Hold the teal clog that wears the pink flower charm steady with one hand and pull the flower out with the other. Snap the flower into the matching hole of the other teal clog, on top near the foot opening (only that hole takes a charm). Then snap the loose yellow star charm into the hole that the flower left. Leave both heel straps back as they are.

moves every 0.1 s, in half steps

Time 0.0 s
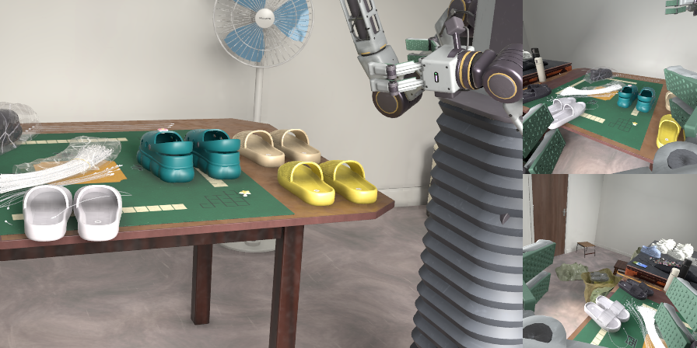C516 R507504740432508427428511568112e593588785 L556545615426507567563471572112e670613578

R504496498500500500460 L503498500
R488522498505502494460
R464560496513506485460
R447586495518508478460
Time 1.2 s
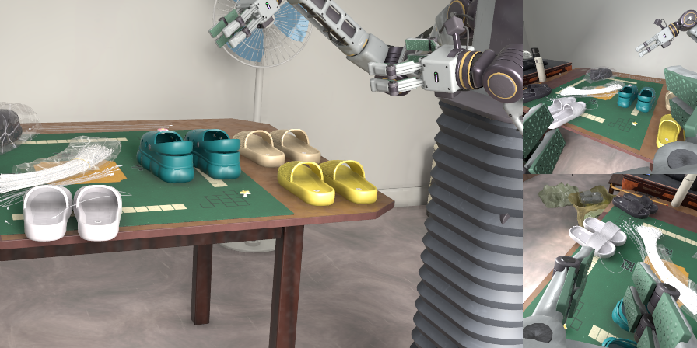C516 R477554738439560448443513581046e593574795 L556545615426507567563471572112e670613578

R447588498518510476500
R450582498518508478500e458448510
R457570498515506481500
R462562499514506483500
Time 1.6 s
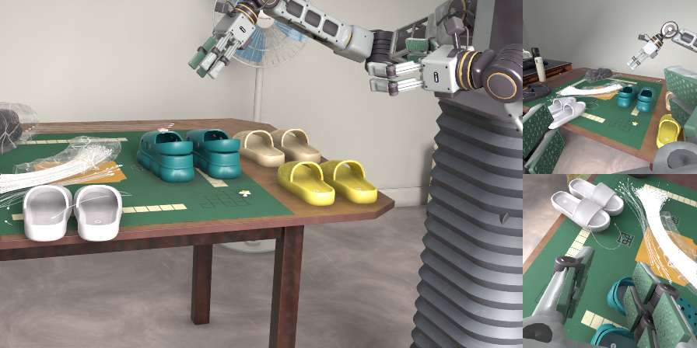C516 R466572737447575459449511586046e585564798 L556545615426507567563471572112e670612578

R465558502513506485500e455478486
R466556500513506485500e453514466
R466556498513506485500e451542447
R463562495514506483500e442548432
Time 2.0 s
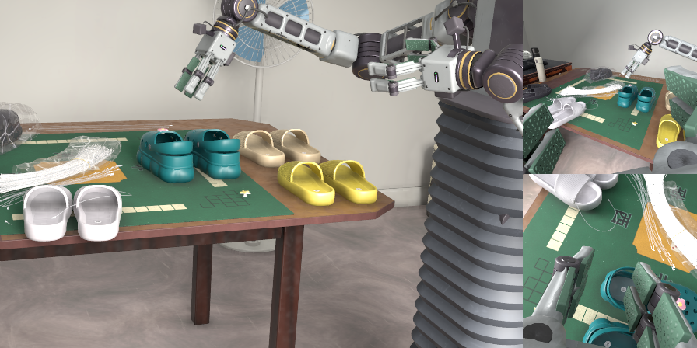C516 R458586737456584469454508589046e575565791 L556545615426507567563471572112e670613578

R457572496515506481500e438534428
R465560495513506485500
R483524496508504494500
hold
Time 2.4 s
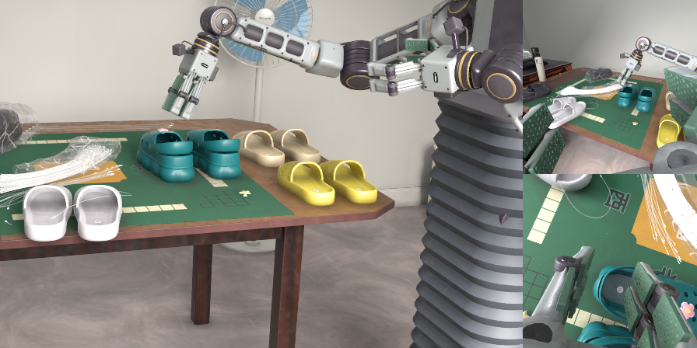C516 R452596737463590477458505590046e566569780 L556545615426507567563471572112e670613578

hold
hold
hold
hold
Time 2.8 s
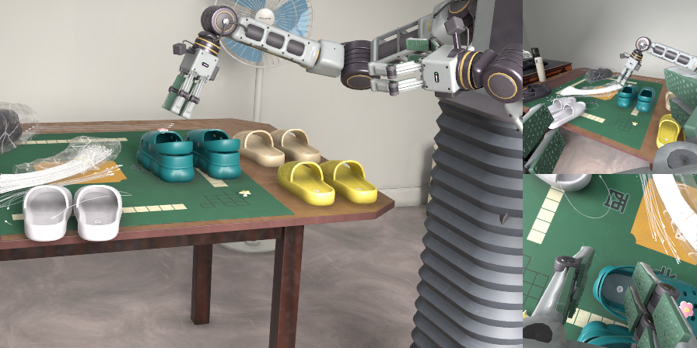C516 R452596737462590477458505590046e567569780 L556545615426507567563471572112e670613578

R504494498
L504496498
hold
hold
hold
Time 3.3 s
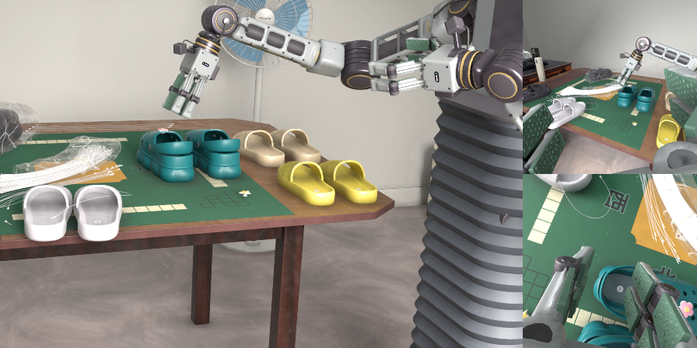C516 R452596736462590477458505591046e567569780 L556545615426507567563471572112e670613578

R507530501
R513566503500502500500
R515580504500504500500
R512572505
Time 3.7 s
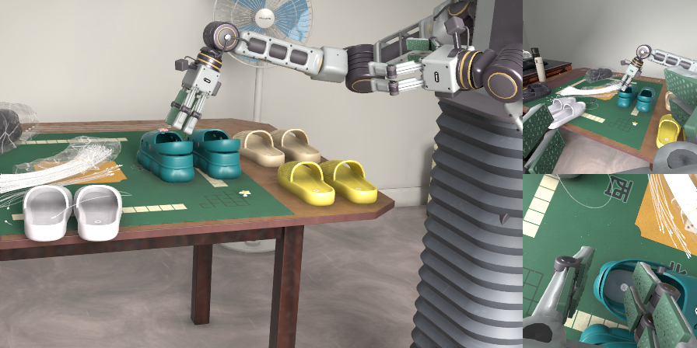C516 R454607737462590478459505591046e570572782 L556545615426507567563471572112e670613578

R509558502500502500500
R506546499
R504538498
R504534498e501518486
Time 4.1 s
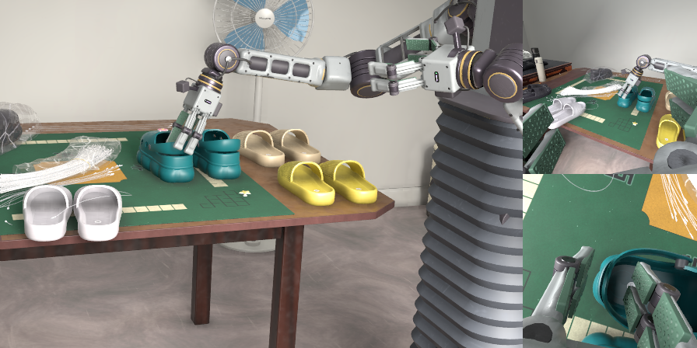C516 R455619738462590478460505591046e572575781 L556545615426507567563471572112e670613578

R503518500
R503504500
hold
R503498497500500500460
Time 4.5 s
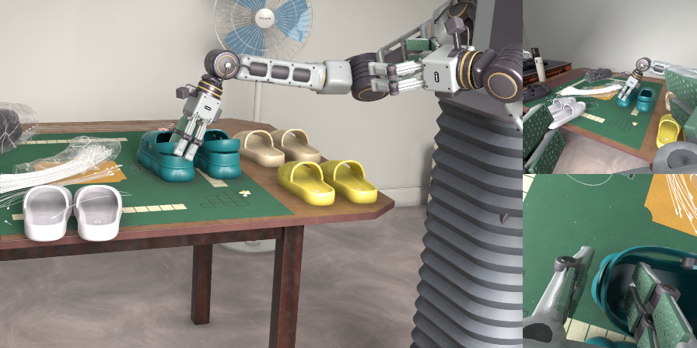C516 R455622738462590478460505591046e573577780 L556545615426507567563471572112e670612578

R503496497500500500460
R503496500500500500460
R503496500500500500464
hold
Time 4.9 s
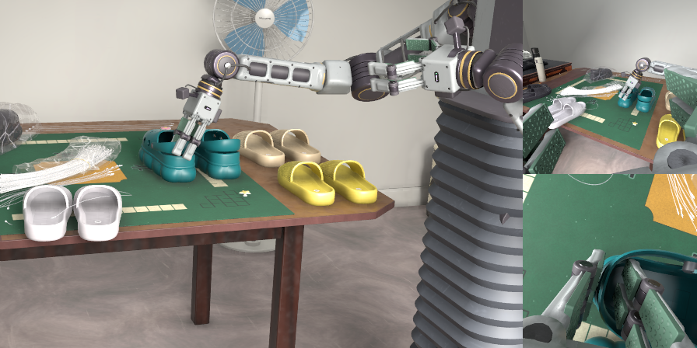C516 R455622737462590478460506591021e573577780 L556545615426507567563471572112e670612578

hold
hold
hold
R504470498
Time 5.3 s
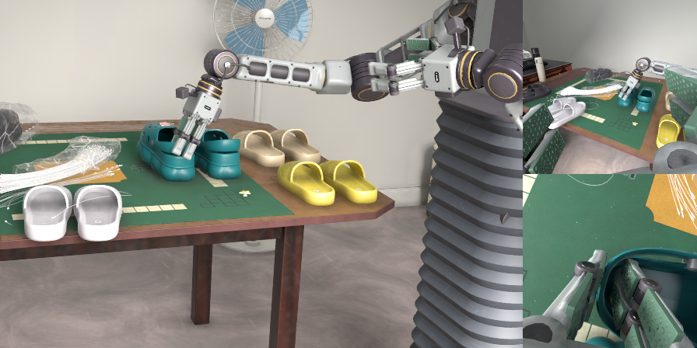C516 R455622737463590477460506591019e573577780 L556545615426507567563471572112e670612578

R510448490503496503500
R533448470500482503500
R556466448502470501500
R569482435502466501500 L504498498
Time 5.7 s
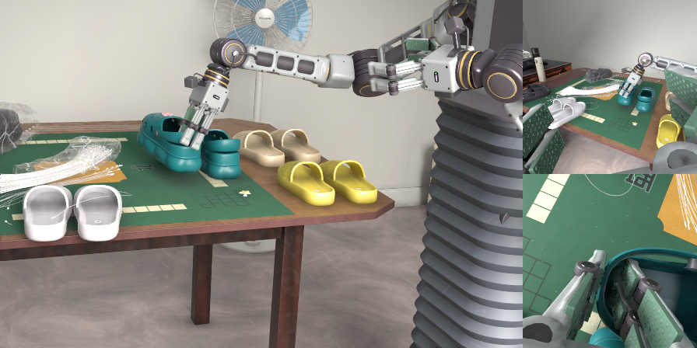C516 R461614732465590474449505586019e575574784 L556545615426507567563471572112e670612578

R570492433500464500500e520506511
R570496433500462500500
R572496432500462500500
R573496433500462500500
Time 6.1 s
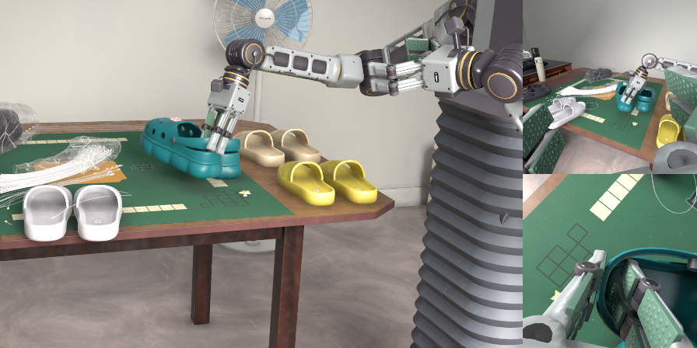C516 R477613718473590465428505569019e579575787 L556545615426507567563471572112e670612578

R573496433500462500500
R573496433500462500500
R572496432500462500500e501512493
R570494433502462501500e499514489
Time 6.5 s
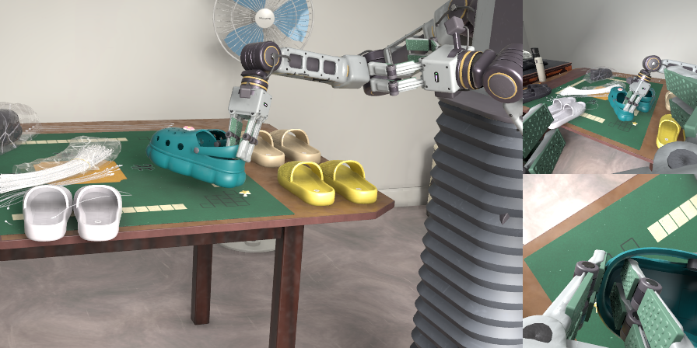C516 R492613704484590459411506546019e581575788 L556545615426507567563471572112e670613578

R570496433502462501500
R570498433500462500500
R569506438500466500500
R547518458499476502500
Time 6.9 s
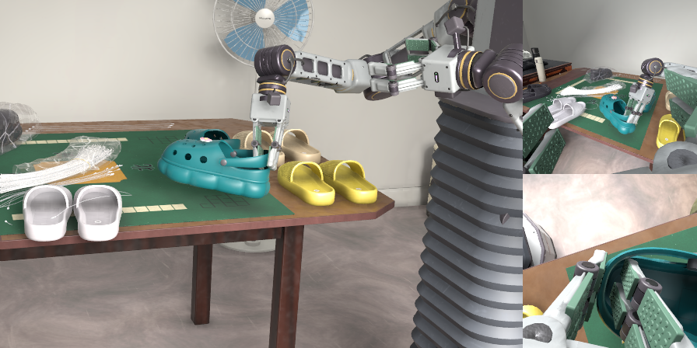C516 R508614690496590456402506520019e580578786 L556545615426507567563471572112e670612578

R525532479499488502500
R509534492500496500500
R504526498
R502512501
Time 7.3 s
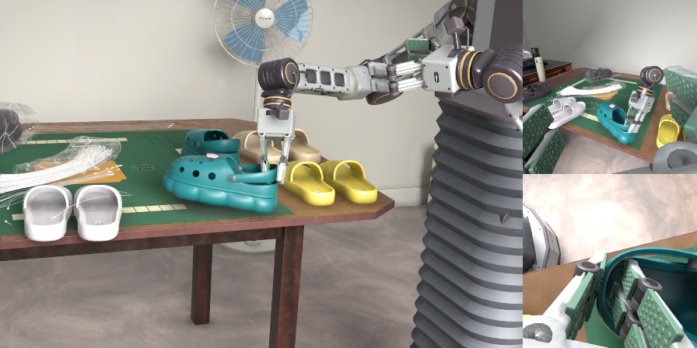C516 R511622687499590456401506514019e581580784 L556545615426507567563471572112e670612578

R502502501500500503526
R501500498
R501500498
hold
